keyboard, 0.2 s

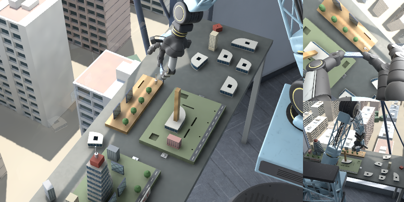R 41 1303 1430, -32 95 -2, -21 -4 98, 45, tips 0 -36 176, 30 98 175, 0 33 177, -30 108 170. Base. Camera 1466, 0 72 69, 100 0 0

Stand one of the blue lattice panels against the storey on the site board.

> d28 f1 s19 q13 x15 index 0 -4 1
